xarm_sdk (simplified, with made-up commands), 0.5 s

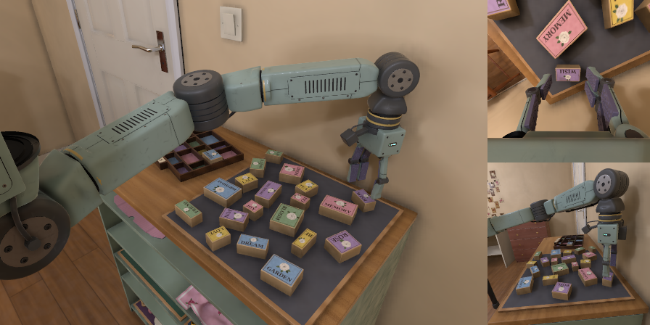R 749 -380 72, 0 0 -100, 68 73 0, 59. Base. Camera 107 -429 494, 73 42 -53, 50 -87 0
arm.set_servo_cartesian([749.3, -379.6, 72.4, 180.0, -0.2, 136.9])
arm.set_gripper_position(419)
base.move(0.0, 0.0, 0.0)

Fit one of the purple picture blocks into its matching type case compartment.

arm.set_servo_cartesian([751.1, -382.8, 67.3, 180.2, 0.1, 136.8])
base.move(-0.1, 0.0, 0.0)
